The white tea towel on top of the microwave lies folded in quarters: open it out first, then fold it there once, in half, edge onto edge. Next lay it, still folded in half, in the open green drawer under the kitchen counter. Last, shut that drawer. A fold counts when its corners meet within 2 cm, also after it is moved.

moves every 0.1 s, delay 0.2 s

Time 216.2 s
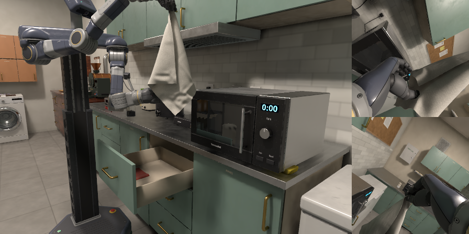C511 R496442473547582466559442444000t513543625i522550626m504551627r487547621l473549609e397466512 L495514478568476431429500430064t514493625i521414625m504414626r487413622l472411609e415542564

L497481499504498504500i500505500m500505500r500505500l500505500
L497481499504497504500t500497500i500505500m500505500r500505500l500503499
L498485501504493504500i500501500m500501500r500507500l500503500
L498489503503490504500t500492499i500505500m500503499r500507500l500505500
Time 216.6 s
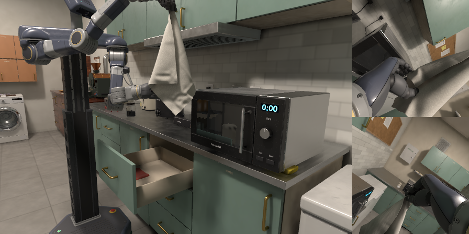C511 R496442473547582466559442444000t513543625i522550626m504551627r487547621l473549609e397466512 L495509478571481432431500428051t515485625i521419625m504418626r487418622l472419610e414541561

L499494505503486504500t501483497i500509499m500505499
L500497507503483504500t499500500i500502500m500502500r500499500l500498500
L500498507503483504500r500497500l500497500
L499498507502484504500t499509501
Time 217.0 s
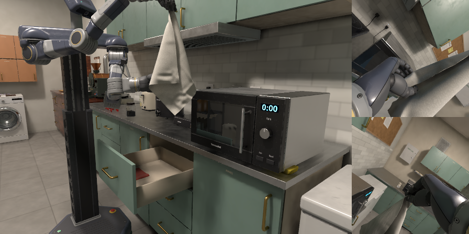C511 R496442473547582466559442444000t513543625i522550626m504551627r487547621l473549609e397466512 L495505480583491445445500416033t516474623i521427625m504424625r487426622l472424609e412533552

L499498505501490503500
hold
hold
hold
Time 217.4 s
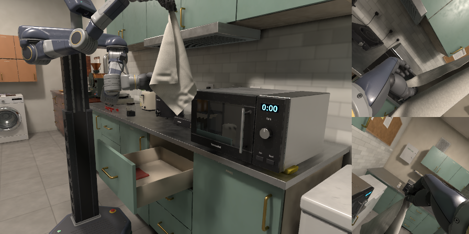C511 R496442472547582466559442444000t513543625i522550626m504551627r487547621l473549609e397466512 L496505482592496461461500408044t515483624i521424625m504423625r487423622l472421610e413528546

hold
hold
L498500501500495500500
L497500501500489500500
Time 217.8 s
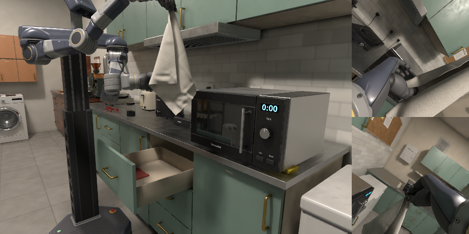C511 R496442473547582466559442444000t513543625i522550626m504551627r487547621l473549609e397466512 L496504483592497462462500408045t515483624i521424625m504423625r487423622l472421610e413528546

L497499501500486500500
L497499502500485500500
L497499502499486500500
L498499502499488500500
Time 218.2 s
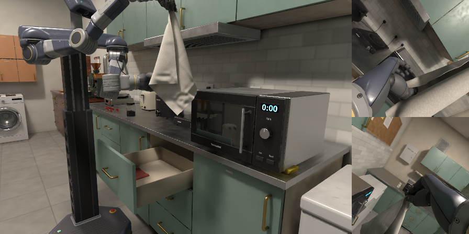C511 R496442473547582466559442444000t513543625i522550626m504551627r487547621l473549609e397466512 L495505483597497475475500403045t515483624i521424625m504423625r487423622l472421609e415521540

L498499503500491500500
L498498503500495500500
hold
hold
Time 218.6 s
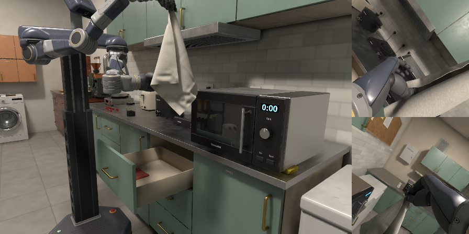C511 R496442473547582466559442444000t513543625i522550626m504551627r487547621l473549609e397466512 L495505484600496493493500400045t515483624i521424625m504423625r487423622l472421609e421504532

L498499503
hold
hold
hold
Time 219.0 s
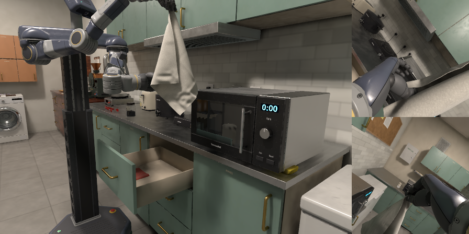C511 R496442473547582466559442444000t513543625i522550626m504551627r487547621l473549609e397466512 L495505484600496495495499400045t515483624i521424625m504423625r487423622l472421609e422502532

hold
hold
R496499503
R495499505
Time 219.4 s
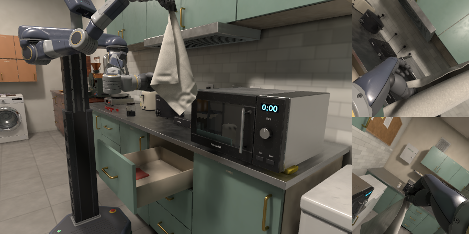C511 R496442473547582466559442444000t513543625i522550626m504551627r487547621l473549609e397466512 L495505484600496494494499400045t515483624i521424625m504423625r487423622l472421609e422502532

R494500506
R494499507
R495500506
R495499505
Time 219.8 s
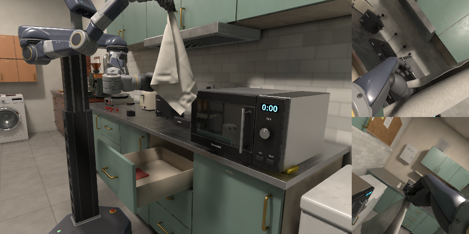C511 R495442474547581466559442444000t513543625i522550626m504551627r487547621l473549609e397468512 L495505484600496494494499400045t515483624i521424625m504423625r487423622l472421609e422502532

R496499503
hold
hold
hold
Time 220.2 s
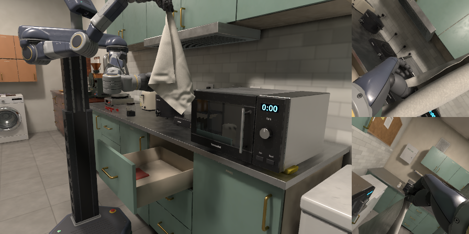C511 R494442476547582466559442444000t513543625i522550626m504551627r487547621l473549609e397470512 L495505484600496494494499400045t515483624i521424625m504423625r487423622l472421609e422502532

hold
hold
hold
hold
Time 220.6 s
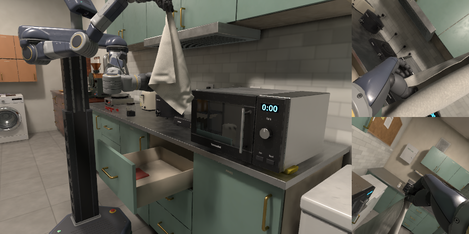C511 R494442476547582466559443444000t513543625i522550626m504551627r487547621l473549609e397470512 L495505484600496494494500400045t515483624i521424625m504423625r487423622l472421609e422502532

hold
hold
hold
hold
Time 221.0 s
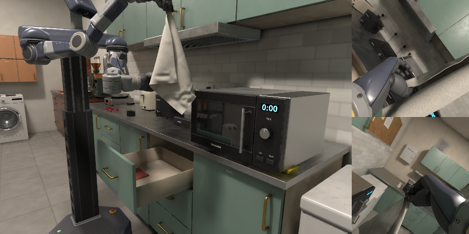C511 R494442476547582466559442444000t513543625i522550626m504551627r487547621l473549609e397470512 L495505484600496494494499400045t515483624i521424625m504423625r487423622l472421609e422502532

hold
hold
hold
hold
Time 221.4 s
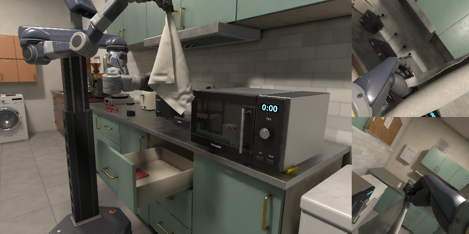C511 R494442476547582466559442444000t513543625i522550626m504551627r487547621l473549609e397470512 L495505484600496494494499400045t515483624i521424625m504423625r487423622l472421609e422502532

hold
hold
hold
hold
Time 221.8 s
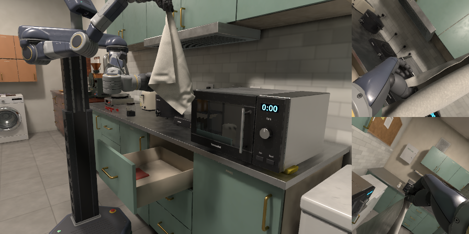C511 R494442476547582466559442444000t513543625i522550626m504551627r487547621l473549609e397470512 L495505484600496494494499400045t515483624i521424625m504423625r487423622l472421609e422502532

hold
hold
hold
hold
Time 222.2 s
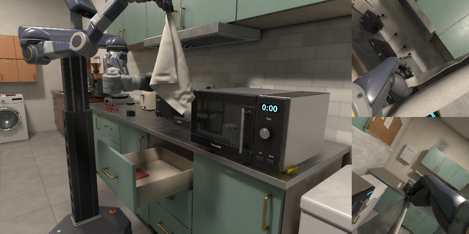C511 R494442476547582466559442444000t513543625i522550626m504551627r487547621l473549609e397470512 L495505484600496494494499400045t515483624i521424625m504423625r487423622l472421609e422502532

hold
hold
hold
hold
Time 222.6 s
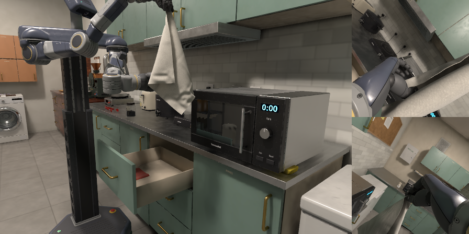C511 R494442476547582466559442444000t513543625i522550626m504551627r487547621l473549609e397470512 L495505484600496494494499400045t515483624i521424625m504423625r487423622l472421609e422502532

L495498500501503500500t500494500i500505500m500505500r500505500l500504500
L492497498501505500500
L493498499500504500500t500494500i500505500m500505500r500505500l500504500
L496498500500503499500t500496500i500505500m500505500r500505500l500504500
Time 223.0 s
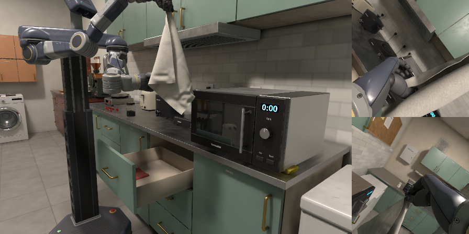C511 R494442476547582466559442444000t513543625i522550626m504551627r487547621l473549609e397470512 L494504483600497493493500400042t515482624i521425625m504424625r487424622l472422610e421504532

Lt500496500i500505500m500505500r500505500l500504500
L499499502500500500500t500496500i500505500m500505500r500505500l500505500
Lt500496500i500505500m500505500r500505500l500505500
Lt500495500i500505500m500505500r500505500l500505500
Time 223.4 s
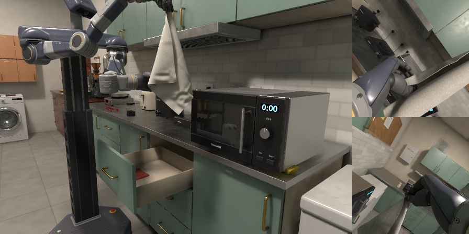C511 R494442476547582466559442444000t513543625i522550626m504551627r487547621l473549609e397470512 L492504482599496488488501401028t515475624i521432625m504431625r487431622l472427609e418509534

Lt500495500i500505500m500505500r500505500l500506500
R498499502 L498498502t500495500i500505500m500505500r500505500l500506500
Lt500495500i500505500m500505500r500505500l500506500
Lt500495500i500505500m500505500r500505500l500506500
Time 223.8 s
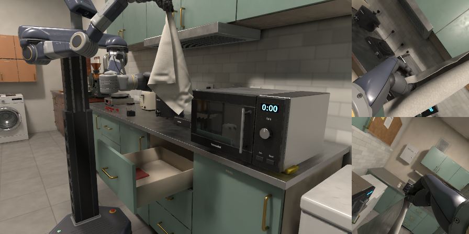C511 R494442476547582466559442444000t513543625i522550626m504551627r487547621l473549609e397470512 L493504482599496488488501401016t515470625i521438625m504438625r487437622l472434610e418509534

Lt500495500i500506500m500505500r500506500l501506500
Lt500495500i500506500m500506500r500506500l501506500
Lt500495500i500506500m500506500r500506500l500506500
Lt500495500i500506499m500506500r500506500l500506500
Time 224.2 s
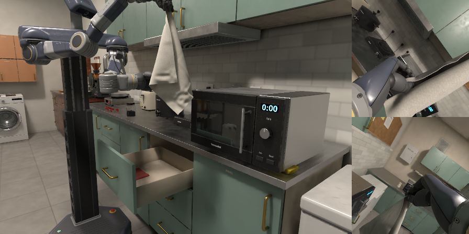C511 R494442476547582466559442444000t513543625i522550626m504551627r487547621l473549609e397470512 L492504482599496488488501401004t515463625i521445626m504444626r487444622l472442610e418509534

Lt500493499i500506498m500506499r500505500l500505499
Lt500493499
Lt501489496i499508497
Lt502482493i498512496m501504497
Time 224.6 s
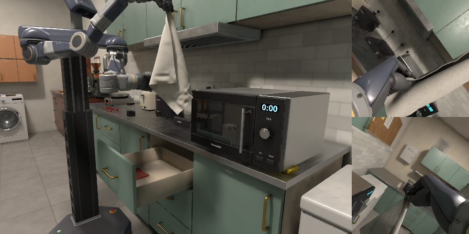C511 R494442476547582466559442444000t513543625i522550626m504551627r487547621l473549609e397470512 L492504482599496488488501401000t515461626i522448626m504451626r487451622l472450609e418509534

Lt503476490i498515494m501506496
hold
hold
Li495510496
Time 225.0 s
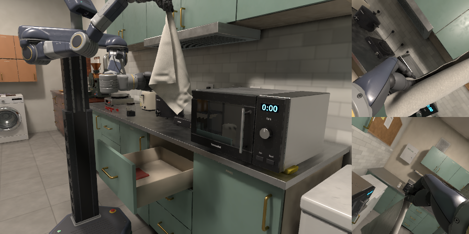C511 R494442476547582466559442444000t513543625i522550626m504551627r487547621l473549609e397470512 L492504482599496488488501401000t515461625i523450626m504451626r487453622l472451609e418509534

hold
L498499503
Li496511495
hold
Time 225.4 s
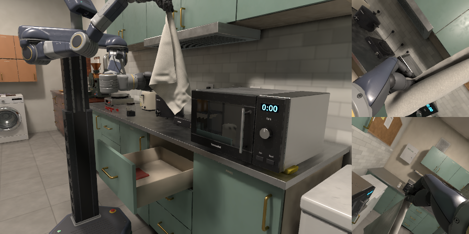C511 R494442476547582466559442444000t513543625i522550626m504551627r487547621l473549609e397470512 L492504482599496488488500401000t513458624i523452625m503450626r487453622l472451609e418509534

L499499502t504479491
hold
hold
hold
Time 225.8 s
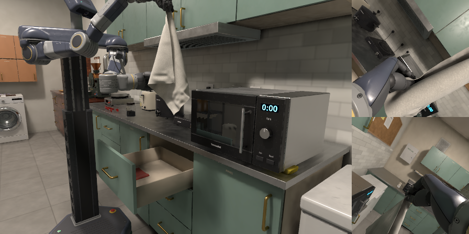C511 R494442476547582466559442444000t513543625i522550626m504551627r487547621l473549609e397470512 L492504483599496488488501401000t513458624i522450625m503450626r487453622l472451609e418509534

hold
hold
hold
hold
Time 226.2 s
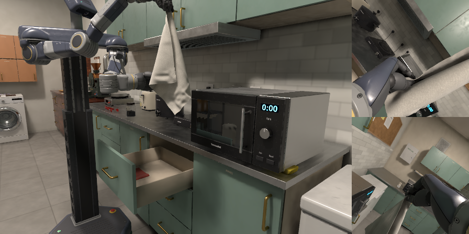C511 R494442476547582466559442444000t513543625i522550626m504551627r487547621l473549609e397470512 L492504483599496488488501401000t513458624i522450626m503450626r487453622l472451609e418509534

hold
hold
hold
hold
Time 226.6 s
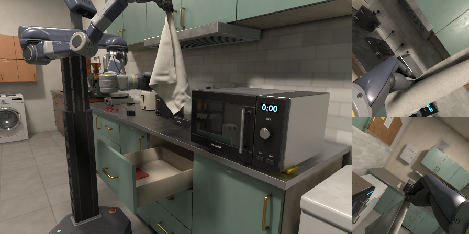C511 R494442476547582466559442444000t513543625i522550626m504551627r487547621l473549609e397470512 L492504483599496488488501401000t513458624i522450626m503450626r487453622l472451609e418509534

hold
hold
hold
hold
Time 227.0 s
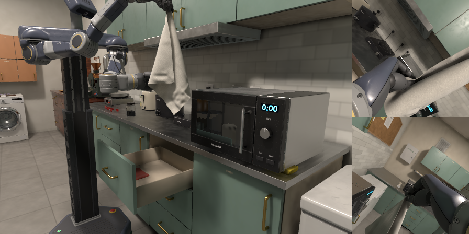C511 R494442476547582466559442444000t513543625i522550626m504551627r487547621l473549609e397470512 L492504483599496488488501401000t513458624i522450626m503450626r487453622l472451609e418509534

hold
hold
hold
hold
